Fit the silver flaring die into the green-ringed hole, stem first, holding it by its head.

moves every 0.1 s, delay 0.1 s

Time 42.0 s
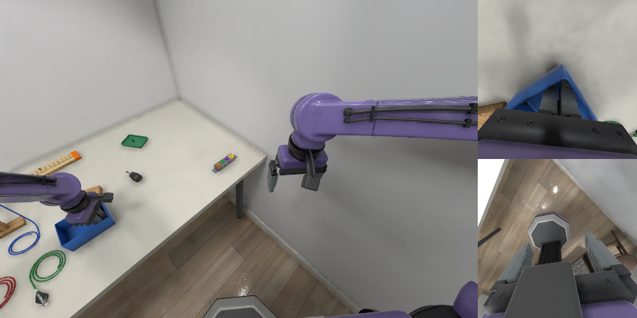C548 R536606323500600500600500508094e606530281 L383666324504600500502500400006e391543276

hold
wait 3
L497499500
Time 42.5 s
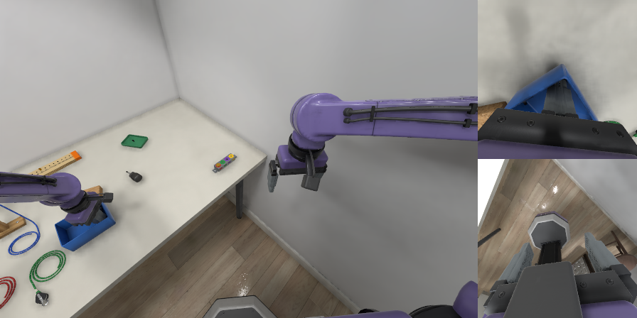C548 R536606323500600500600500508094e606530281 L383666324504600500502500400002e391543276

L492498499500498500500
L487498498500494500500
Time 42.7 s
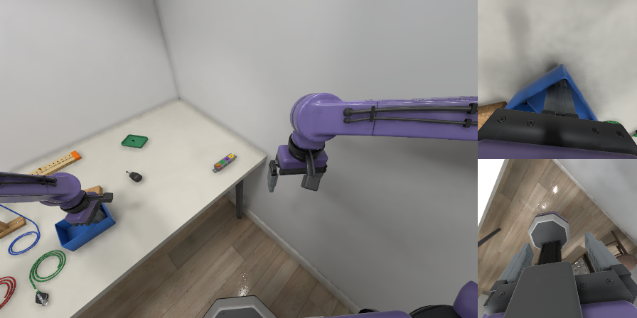C548 R536606323500600500600500508094e606530281 L382666324504600500502500400002e391543276

L483498496500489500500
L481499495500484500500
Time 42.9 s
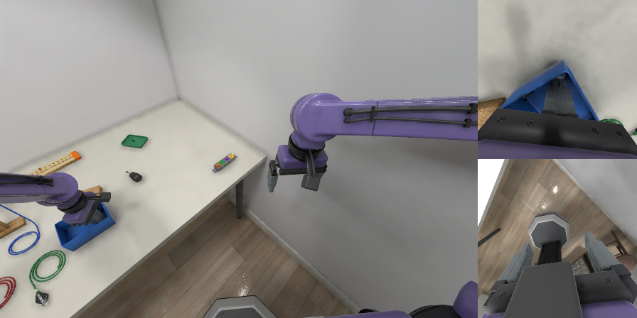C548 R536606323500600500600500508094e606530281 L380666324504600500505500400002e391543275

L481499494500480500500
L481500494500478500500
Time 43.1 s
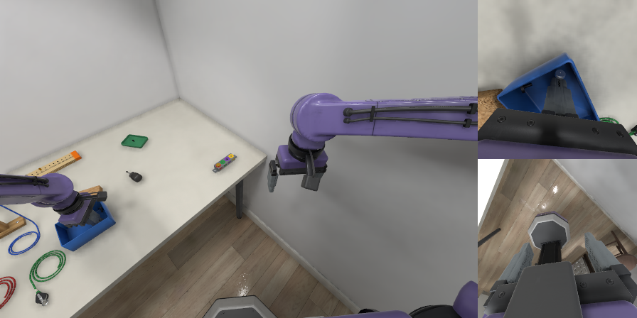C548 R536606324500600500600500508094e606530281 L377666323504600500513500401002e390544275

L482500493500477500500
L482500493500477500500
